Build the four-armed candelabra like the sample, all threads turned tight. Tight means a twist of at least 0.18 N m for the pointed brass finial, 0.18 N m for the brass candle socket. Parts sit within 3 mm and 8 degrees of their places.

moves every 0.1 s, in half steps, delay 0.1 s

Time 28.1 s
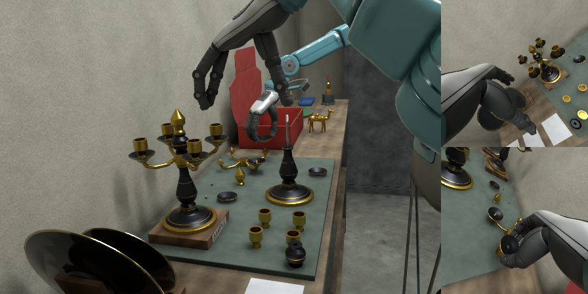C517 R523580524500600500414500449045t515515624i521575626m504574625e608507553 L507525382500600500595500468096t515512623i521394624m504394625e546512313

R496498501
hold
hold
hold
R506510500
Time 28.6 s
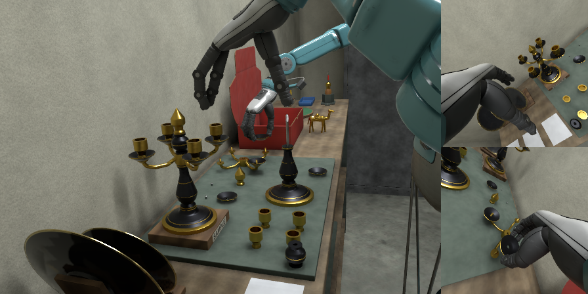C517 R522579524500600500414500449045t514515625i521575625m504574625e608507553 L507525382500600500595500468096t515512623i521394624m504394625e546512313

R513520501
R515524501
R511524500t502507499
R506520500
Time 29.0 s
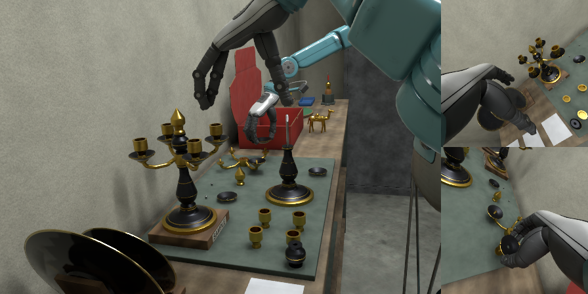C517 R524582524500600500414500449045t514515625i521575625m504574625e609508553 L507525382500600500595500468096t515512623i521394624m504394625e546512313

R502514499
hold
R500502500
hold
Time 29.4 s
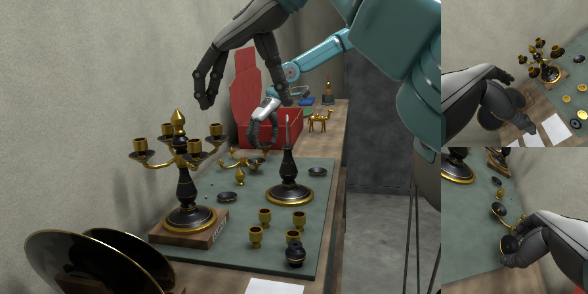C517 R525586524500600500414500449045t515515624i521575625m504574625e609509553 L507525382500600500595500469096t515512623i521394624m504394625e546512313

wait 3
R501502502
hold
R500502500
R500502500
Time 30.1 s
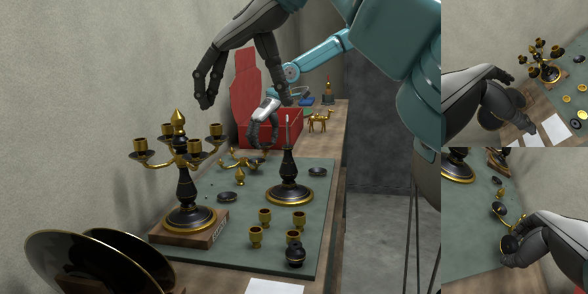C517 R525586524500600500414500449045t515515624i521575625m504574625e609510553 L507525382500600500595500468096t515512623i521394624m504394625e546512313

R500504500
hold
R498502501t499507499
R498504501
